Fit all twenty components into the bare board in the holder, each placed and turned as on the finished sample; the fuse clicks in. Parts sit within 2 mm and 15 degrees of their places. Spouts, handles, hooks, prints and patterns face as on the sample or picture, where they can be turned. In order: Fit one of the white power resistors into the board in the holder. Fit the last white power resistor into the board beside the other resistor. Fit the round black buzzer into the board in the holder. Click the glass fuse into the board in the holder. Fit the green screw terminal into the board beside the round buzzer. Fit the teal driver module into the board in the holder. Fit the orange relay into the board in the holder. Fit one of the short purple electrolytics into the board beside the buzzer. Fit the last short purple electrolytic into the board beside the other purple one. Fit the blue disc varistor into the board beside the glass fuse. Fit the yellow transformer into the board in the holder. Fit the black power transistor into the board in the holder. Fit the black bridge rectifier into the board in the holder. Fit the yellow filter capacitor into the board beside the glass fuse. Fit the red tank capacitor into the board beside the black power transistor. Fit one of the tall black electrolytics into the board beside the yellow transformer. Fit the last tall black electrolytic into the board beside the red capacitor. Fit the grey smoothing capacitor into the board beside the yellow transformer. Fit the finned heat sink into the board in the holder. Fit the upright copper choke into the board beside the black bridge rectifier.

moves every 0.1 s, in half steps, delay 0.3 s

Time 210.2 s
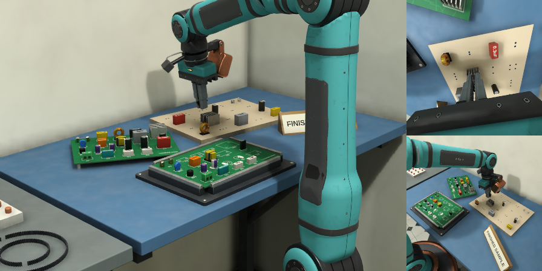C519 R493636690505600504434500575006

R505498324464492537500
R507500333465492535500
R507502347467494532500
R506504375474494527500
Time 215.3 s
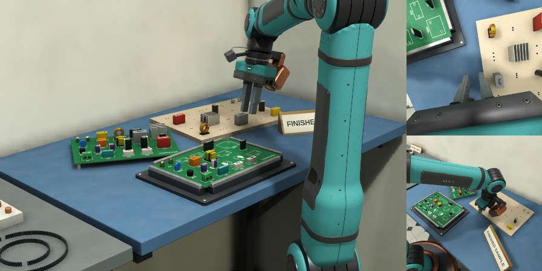C519 R527635689486598487435500576022

R572514614514506483500
R558516591511504486500
R540516565510502490500
R523510536
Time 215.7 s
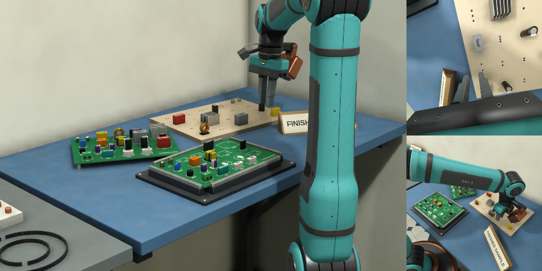C519 R540637710496600496438501578022

hold
hold
hold
hold
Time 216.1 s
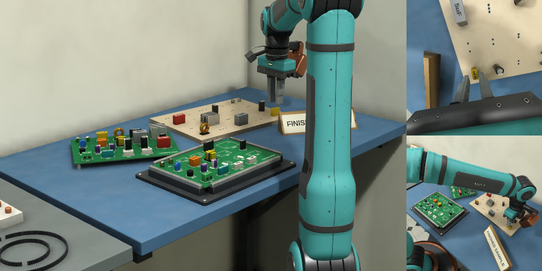C519 R545639719500600500438500579022

hold
hold
hold
R498498496
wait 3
R501508498
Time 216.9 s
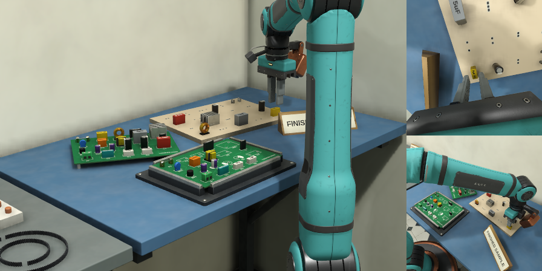C519 R545640719500600500438500579022

R500518497500502500500
R500524497
R500524497
R500520497
R501516498
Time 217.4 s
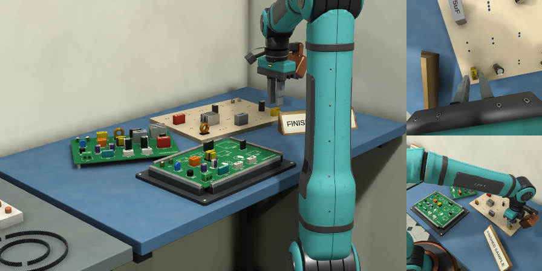C519 R545642719500600500439500579022

R501512498
R501508498
hold
hold
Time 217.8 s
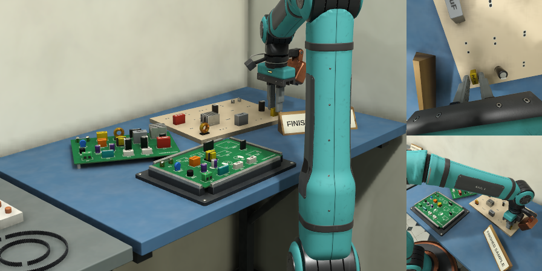C519 R545645719500600500439500579022

hold
R500496497500500500487
hold
hold
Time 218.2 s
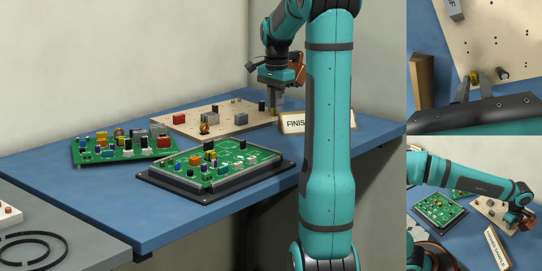C519 R545647719500600500439500579022

hold
hold
R500498497500500500495
hold
R500498497500500500504
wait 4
R500496497
hold
R500494497
hold
R500494497
R500494497
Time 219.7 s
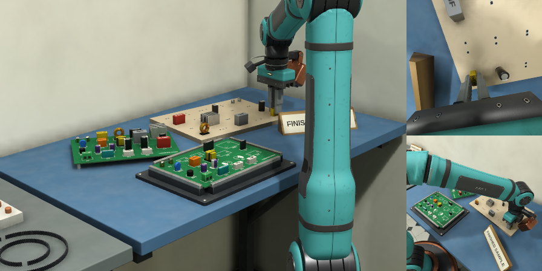C519 R545646719500600500439500579013

R500494497
R500494497
R500494497
R500494497
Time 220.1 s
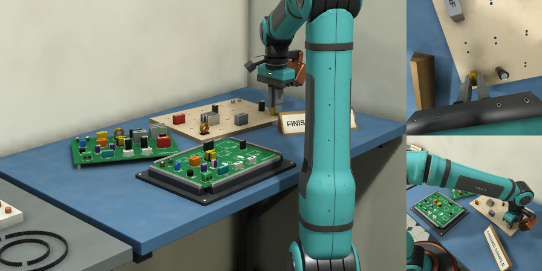C519 R545646719500600500439500579013

R500494497
R500494497
R500492497
hold
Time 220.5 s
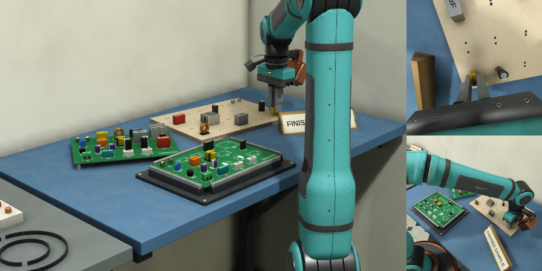C519 R545646719500600500439500579013

hold
R501494498
hold
hold
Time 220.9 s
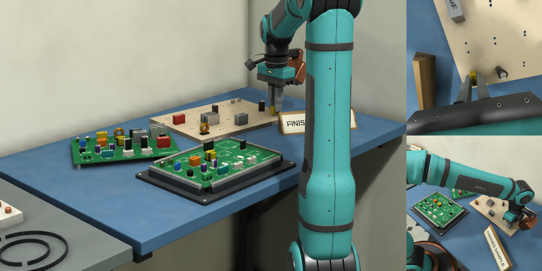C519 R545645719500600500439500579013

R500496497
hold
R500496497
hold
hold
